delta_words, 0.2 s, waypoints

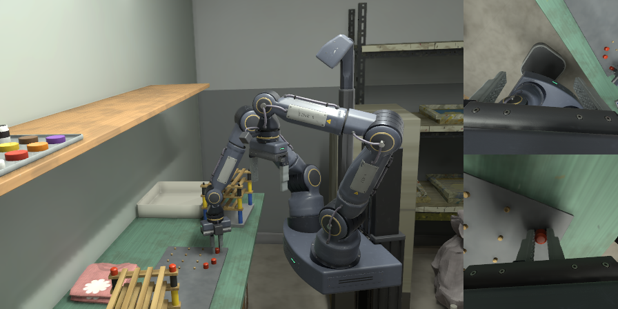R -90 770 1596, 0 100 0, 95 0 31, 19. L 89 383 1211, 0 100 0, -62 0 79, 110. Base. Camera 793, -1 24 97, 100 4 0

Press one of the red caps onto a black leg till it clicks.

R left 1 up 5 close 19 L right 0
